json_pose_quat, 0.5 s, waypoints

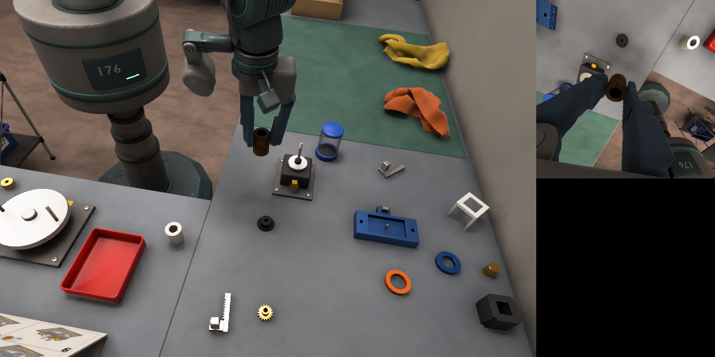R 650 142 980, 0 1 -100, -51 -86 -1, 29. Camera 1029 -79 1390, -53 36 -77, 50 86 6
{"arm": {"position": [0.650, 0.142, 0.980], "rotation": [0.004, -0.964, 0.265, 0.004], "gripper": 0.029}}

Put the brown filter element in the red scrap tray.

{"arm": {"position": [0.657, -0.060, 0.980], "rotation": [0.000, -0.953, 0.302, 0.000], "gripper": 0.025}}
